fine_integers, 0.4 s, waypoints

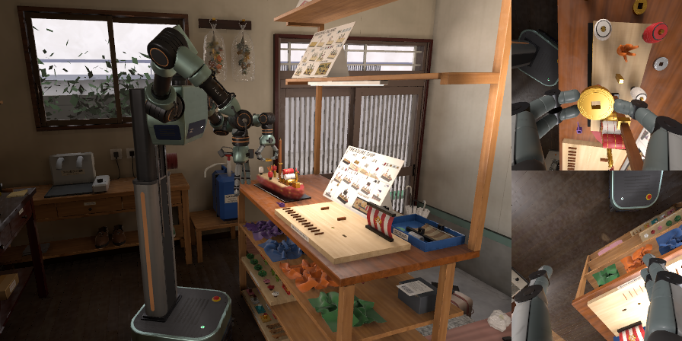R 411 -361 243, 0 0 -100, 0 100 0, 126, tips 0 -75 146, 12 74 147, -12 74 147. L 394 389 173, 3 -6 -100, 81 59 -1, 42, tips 0 30 130, 12 -29 130, -12 -29 130. Base. Camera 680 -1544 593, -18 96 -24, 98 18 -1
41058,-36056,24277,10,-31397,-1,12610,0,-7490,14558,1152,7365,14673,-1151,7365,14673,39354,38908,17341,14028,27547,-634,4220,0,3003,12979,1152,-2906,13041,-1151,-2948,13032,0,0,0

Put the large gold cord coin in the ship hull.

41101,-36083,24255,9,-31391,-4,12610,0,-7487,14560,1152,7360,14675,-1151,7360,14675,43324,41723,16562,15913,27070,-41,2722,0,2801,12890,1152,-2656,12970,-1151,-2790,13036,13,-24,3
